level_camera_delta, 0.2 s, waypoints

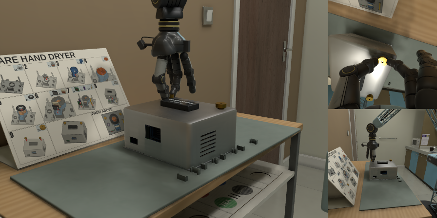R 14 192 1003, 0 100 0, 49 0 87, 20, tips 0 -22 174, 30 99 175, 0 21 176, -30 99 175. Camera 339, 0 24 97, 100 1 0

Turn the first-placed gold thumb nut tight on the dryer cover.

R500502500500507500485t500535482i500500500m500449467r500500500
